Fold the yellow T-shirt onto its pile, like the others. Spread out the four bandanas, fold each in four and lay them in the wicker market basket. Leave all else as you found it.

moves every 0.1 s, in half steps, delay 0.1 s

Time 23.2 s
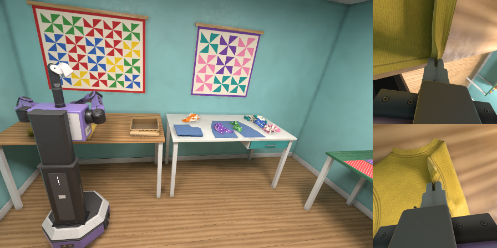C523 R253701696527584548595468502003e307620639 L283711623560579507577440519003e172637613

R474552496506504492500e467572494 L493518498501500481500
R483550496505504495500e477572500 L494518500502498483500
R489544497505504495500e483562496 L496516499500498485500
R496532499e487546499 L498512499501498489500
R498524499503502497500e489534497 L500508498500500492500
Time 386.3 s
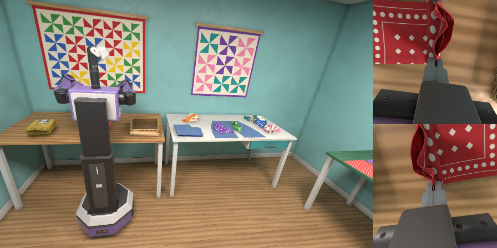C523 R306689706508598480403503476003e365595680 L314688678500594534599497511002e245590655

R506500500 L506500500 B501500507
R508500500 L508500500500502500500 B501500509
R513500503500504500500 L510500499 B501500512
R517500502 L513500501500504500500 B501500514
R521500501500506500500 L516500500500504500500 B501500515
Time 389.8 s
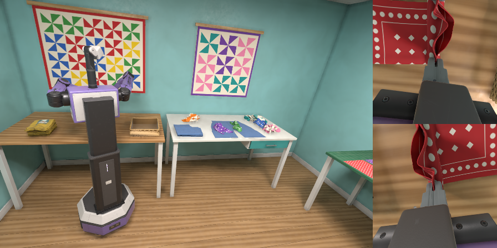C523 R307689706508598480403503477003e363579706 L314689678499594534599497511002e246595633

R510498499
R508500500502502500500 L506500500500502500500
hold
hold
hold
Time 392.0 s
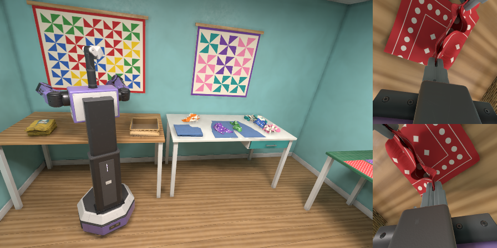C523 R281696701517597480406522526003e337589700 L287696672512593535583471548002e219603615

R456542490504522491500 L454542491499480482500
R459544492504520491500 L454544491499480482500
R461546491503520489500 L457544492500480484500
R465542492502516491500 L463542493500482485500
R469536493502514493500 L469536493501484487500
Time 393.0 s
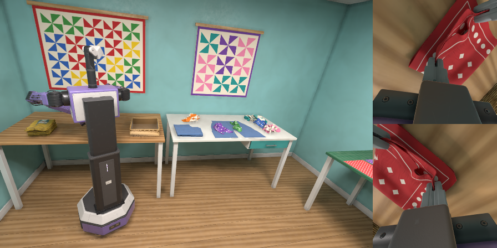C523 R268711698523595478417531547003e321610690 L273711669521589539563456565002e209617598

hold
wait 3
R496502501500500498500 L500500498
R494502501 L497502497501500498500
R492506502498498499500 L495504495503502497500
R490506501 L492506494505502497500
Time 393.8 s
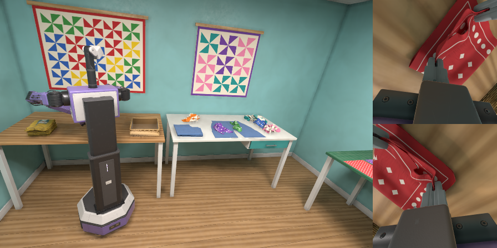C523 R267711698523595478417531547003e320612689 L273711668522589540563456564002e209618598

R490508501496498499500 L492508492506504499500
R488506503 L492508492506502499500
R490508502498498499500 L494506491506504499500
R488506503498498499500 L494506491
R500500500500500500500 L500500500500500500500
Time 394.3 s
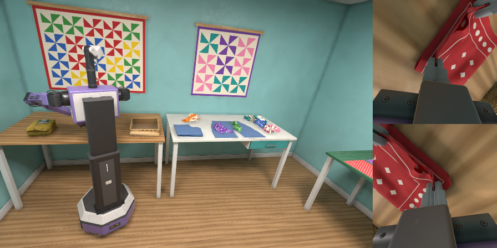C523 R265713698524594476417533545003e318616686 L271713667524587543564453561002e207619594

R504496501500500500500 L504498501500500500500
hold
hold
hold
hold
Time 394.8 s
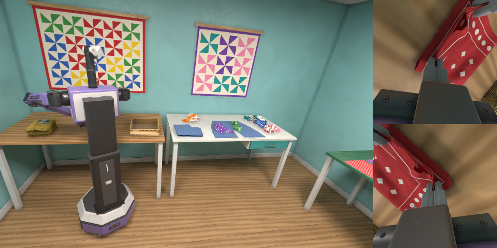C523 R265713698525594475417534544003e318617686 L271713667524587543564452560002e207619594

hold
R498502499500498500500 L498502499501500498500
R495506495498496500500 L495506495503502497500
R494508493 L492508494
R494506493 L495506495
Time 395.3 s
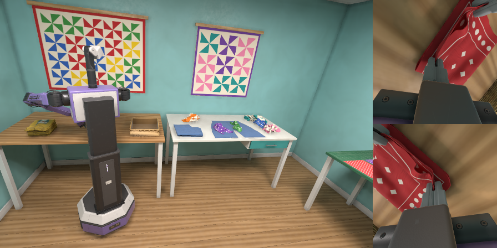C523 R265713698525594475416534543003e318618685 L271713667525586544564451559002e207619593

hold
L500502500
L500500500
hold
hold
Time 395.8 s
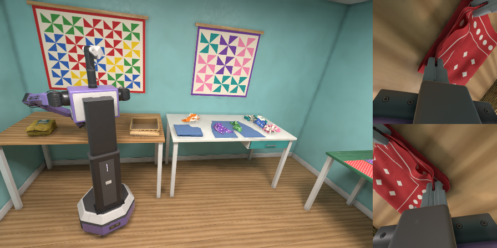C523 R264714697525594475416534542003e317619684 L270714666526586545564450559002e207620592

hold
R500498500500500500513 L500498500500500500513
L500496500
R500496500
L500496500
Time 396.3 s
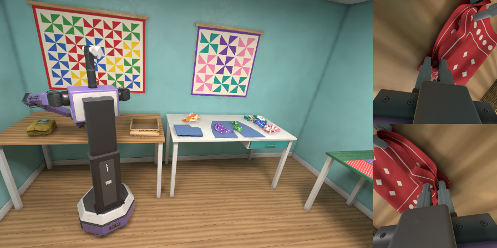C523 R264714697525594475416534542016e317619684 L270714666526586545564450559015e207620592

hold
hold
hold
R496498501502500501500 L497500497500500500503
R490496501505500505505 L490498492500500500506
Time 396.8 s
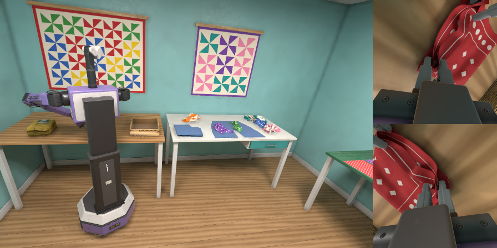C523 R264713697525594475416534542016e317619684 L270713666526586545564450559018e207619592

R480492503509500510500 L482494486
R476490502514502513506 L479490483500500502506
R478484502518502516500 L478486479491496504500
R482478501521502517505 L480482478482492509504
R487472499521502517500 L484476477474488511500
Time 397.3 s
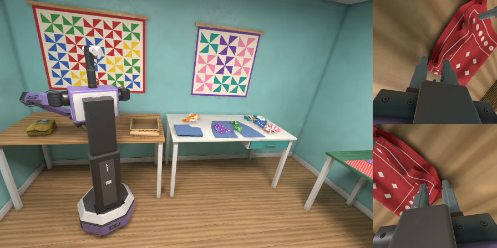C523 R259711697516598486414521546032e318610687 L265711662523588541564454562031e205615590

R493470496519500518500 L489474480474488511500
R497472495514500513500 L492476485478490510500
R499478494509500510500 L495482489483494506500
R499486496505500505500
L500496498496498501503
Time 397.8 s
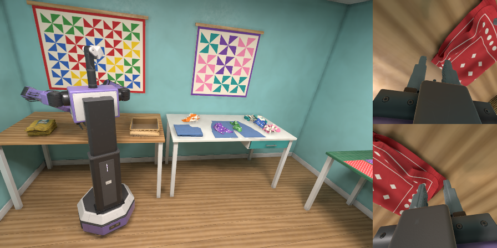C523 R258705697506600496413507548032e321599690 L263706659515595529562468572031e206607594

hold
hold
R500500500
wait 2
Re505504505
Re515518517
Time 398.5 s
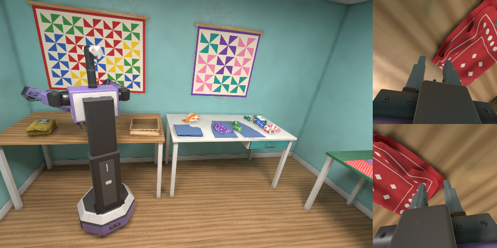C523 R258705697506600496412507548032e321599690 L264706659515595529562469572034e206607595

Re528534530
Re531548533
hold
Re536558528 Le498500500
Re546576534
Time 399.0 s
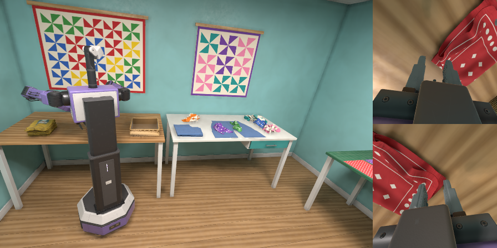C523 R258705696506600496412507547032e326605695 L264706659515595529562469572034e206607595

Re545582530
Re533562514
hold
hold
hold
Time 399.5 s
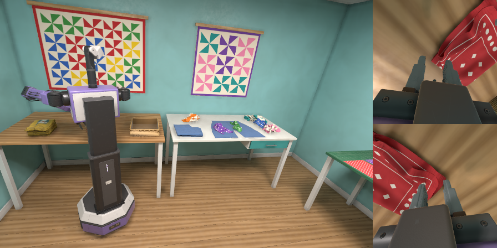C523 R259705697506600496413507548032e332618699 L264706660515595529562469572034e206607595

hold
hold
R509498502 L500498500498500500500
R521496503500500502503 L500498500
R537494507501502504500 L502498501496498501500
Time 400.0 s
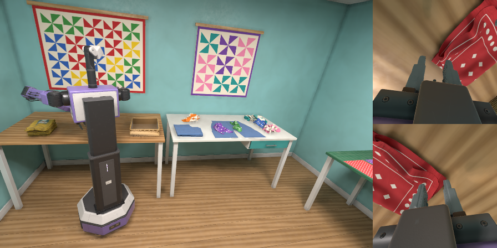C523 R259705697506600496412507548032e333618699 L263706659515595528562469572034e206607595

R551492508503502503500 L504498501496498501500
R566490508503502505500 L505498503494498501500
R578490507503502505500 L505498503492496500503
R585492503504504507500 L505498503490496501500
R586494499504504507503 L507498502490496501500
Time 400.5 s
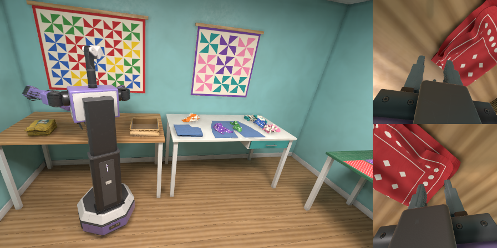C523 R272703698502600499413502549035e345614706 L264706660514596524560473575037e207607597

R587494492504504507500 L507498504490496502500
R585496485504504507500 L509500504488494503500
R579502472506504507500 L512500505488494503500
R572506457506504507500e570504507 L512502505490494502503
R562512443503504505500 L510506508493496504500
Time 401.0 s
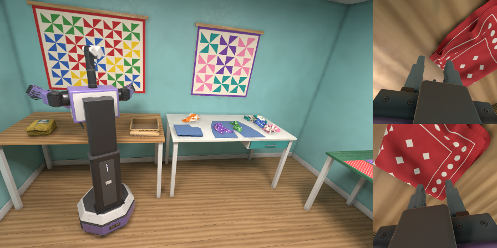C523 R290703695495600503415494552038e365611711 L266706661511598516558480579039e210606602

R553516433503504505500 L508510506493498504500
R545518427503504503500 L506510507493498504500
R539520424503504503500 L505510505495498503500
R530520431500504502500 L505510505497498503500
R522518439500504502500 L505510505497498503500
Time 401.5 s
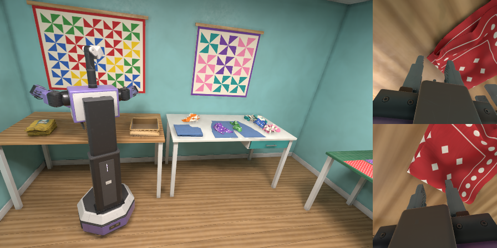C523 R302707679491599506417490555038e373615712 L268708662508599512556486581040e213607608

R515514453500502502500 L503508503497498503500
R510510466
R505506480 L502502501
hold
hold
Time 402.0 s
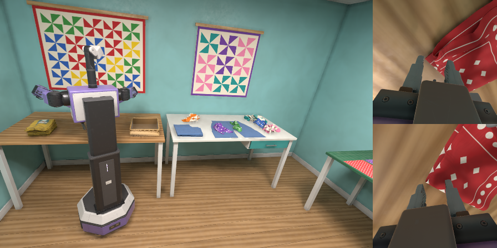C523 R304709672491599506418489556038e371617711 L269709663507599510556488582040e215607610

L500500500
hold
L500502500
R500510498 L500510498e500514498
R499522496 L500520498
R499530496 L498528499
R499530496 L498528500
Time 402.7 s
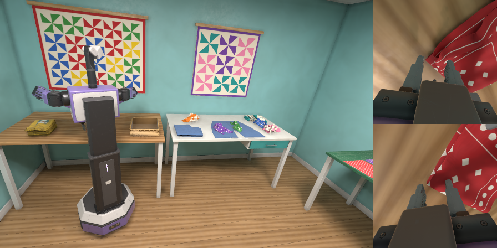C523 R304711671491599506418489556038e371618711 L269711663507599510556488582040e215609610

R499526496 L498526500
R499520496 L500518500
L500510500
R500504500500502500500
hold
